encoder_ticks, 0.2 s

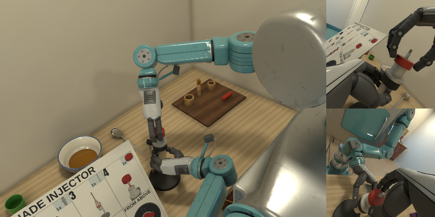R joints 89 8 -89 51 124 -89 -90, 481 -16 235, -2 0 -100, -68 73 1, 46, tips 15 16 124, 24 77 125, 6 77 126. L joints 29 1 -74 89 129 96 -16, 475 -13 143, 89 -31 -33, -33 -94 -1, 25, tips 16 -26 125, 24 -65 126, 6 -65 125. Torso joints 402. Base. Camera -16 375 857, 58 -49 -65, -71 -70 -10
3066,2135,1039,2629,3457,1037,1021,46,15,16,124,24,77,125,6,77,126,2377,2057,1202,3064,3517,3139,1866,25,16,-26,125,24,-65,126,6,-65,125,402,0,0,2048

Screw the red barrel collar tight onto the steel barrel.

3072,2001,1033,2413,3420,865,770,46,15,16,124,24,76,125,6,76,126,2377,2058,1202,3064,3517,3138,1867,10,17,-40,121,23,-55,123,6,-59,123,402,0,0,2048
